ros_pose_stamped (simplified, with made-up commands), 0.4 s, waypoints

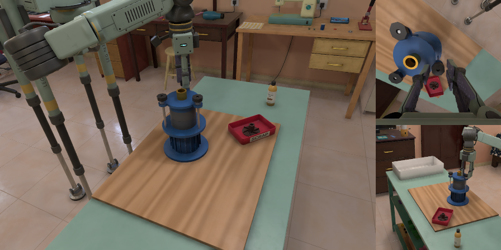R 608 101 233, 0 0 -100, -75 67 0, 37. Base. Camera 1096 -421 572, -56 59 -58, 76 65 -6
pose: {position: {x: 0.6083, y: 0.1011, z: 0.2326}, orientation: {x: 0.409, y: -0.913, z: -0.001, w: 0.000}}
gripper: {position: 0.0370}
base: {forward: 0.0000, left: 0.0000, turn_left: 0.000}

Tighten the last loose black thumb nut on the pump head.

pose: {position: {x: 0.6082, y: 0.1014, z: 0.2324}, orientation: {x: 0.463, y: -0.886, z: -0.001, w: 0.001}}
gripper: {position: 0.0001}
base: {forward: 0.0000, left: 0.0004, turn_left: 0.000}
